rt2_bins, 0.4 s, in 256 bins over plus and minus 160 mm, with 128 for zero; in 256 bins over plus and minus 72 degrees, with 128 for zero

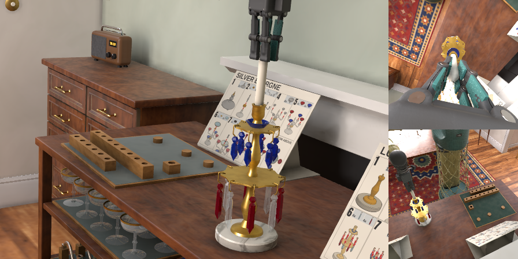R 743 -558 455, 0 -1 -100, 96 27 0, 16. Base. Camera -111 -1728 657, 49 83 -26, 87 -49 7

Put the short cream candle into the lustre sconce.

0 128 128 120 128 128 128 225 128 128 128
